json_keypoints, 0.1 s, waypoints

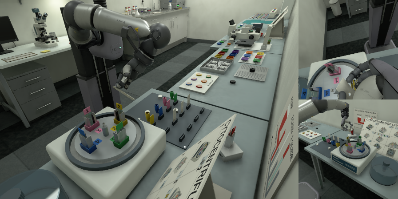R 487 -364 244, -1 -83 -55, -76 36 -53, 13, tips 14 19 91, 15 52 92, 5 37 54, -9 35 49. Base. Camera 853 -673 489, -52 67 -52, 81 59 -5
{"arm": {"points": [488.2, -263.7, 310.9, 500.0, -369.5, 253.2, 474.9, -357.6, 235.6], "thumb": [14.1, 19.1, 91.2], "index": [14.8, 52.2, 91.8], "middle": [5.4, 36.9, 54.4], "ring": [-8.5, 34.8, 48.7]}, "base": [0.0, 0.0, 0.000]}

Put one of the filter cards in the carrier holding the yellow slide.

{"arm": {"points": [479.9, -247.2, 282.2, 488.5, -363.8, 253.6, 469.5, -362.0, 247.6], "thumb": [13.8, 21.4, 89.2], "index": [15.3, 46.7, 89.4], "middle": [5.4, 36.9, 54.3], "ring": [-8.5, 34.8, 48.6]}, "base": [0.0, 0.6, 0.000]}
